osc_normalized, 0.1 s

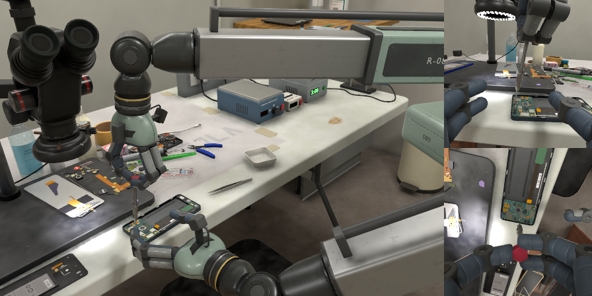R 757 -216 123, 12 -1 -99, -74 66 -9, 3, tips 0 -12 129, 12 8 131, -12 9 129. L 725 -150 66, 57 -82 0, -82 -57 0, 70, tips 0 44 144, 12 -43 145, -12 -43 145. Camera 711 415 509, -17 -87 -46, -98 21 -3

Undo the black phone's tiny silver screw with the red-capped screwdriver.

[0.000, 0.000, 0.003, 0.018, -0.005, -0.157, 1.00, 0.000, 0.000, 0.000, 0.000, 0.000, 0.000, 0.000, 0.000, 0.000, 0.000, 0.000, 0.000, 0.000, 0.000, 0.000, -0.10, 0.000, 0.000, 0.000, 0.000, 0.000, 0.000, 0.000, 0.000, 0.000]
